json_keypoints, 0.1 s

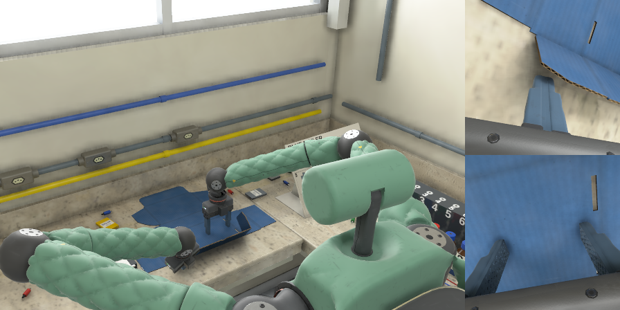R 874 -134 15, 0 0 -100, 6 -100 0, 80. L 722 91 32, 46 -23 -86, 16 -93 34, 0. Base. Camera -505 669 1121, 76 -48 -45, -53 -85 1
{"right": {"points": [874.1, -134.3, 134.8, 871.4, -84.5, 14.7, 877.2, -184.2, 14.8]}, "left": {"points": [666.0, 118.4, 134.3, 723.3, 81.4, 35.1, 720.0, 99.9, 28.3]}, "base": [0.0, 0.0, 0.000]}

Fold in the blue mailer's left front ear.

{"right": {"points": [873.3, -133.2, 120.3, 870.5, -83.1, 0.4, 876.5, -182.9, 0.2]}, "left": {"points": [665.5, 118.2, 134.6, 723.1, 80.9, 35.6, 719.7, 99.8, 28.7]}}
